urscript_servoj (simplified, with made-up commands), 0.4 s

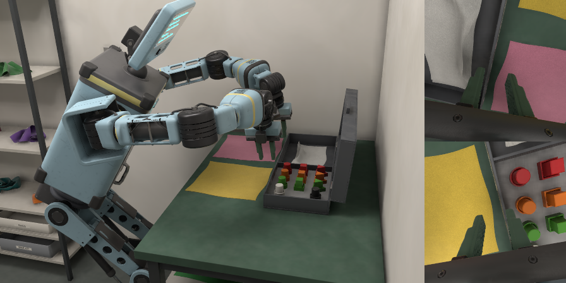R joints 132 29 -98 93 96 -75 -12, 572 -97 111, 14 16 -98, 96 -27 9, 31. L joints 134 14 -104 71 94 -87 -49, 627 104 112, 14 16 -98, -96 26 -9, 31. Torso joints 344. Base. Camera 496 -1457 718, -7 92 -37, 100 6 -5
right: servoj([2.3020, 0.5108, -1.7078, 1.6167, 1.6796, -1.3117, -0.2013])
right: rq_move(183)
left: servoj([2.3424, 0.2422, -1.8225, 1.2374, 1.6353, -1.5163, -0.8585])
left: rq_move(182)
set_torso([0.344])
set_base([0.000, 0.000, 0.0000])

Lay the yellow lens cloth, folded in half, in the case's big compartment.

right: servoj([2.3210, 0.6408, -1.7408, 1.8504, 1.6869, -1.3577, -0.0952])
right: rq_move(164)
left: servoj([2.3205, 0.2912, -1.7806, 1.4453, 1.6646, -1.5110, -0.7142])
left: rq_move(164)
set_torso([0.346])
set_base([0.000, 0.000, -0.0005])
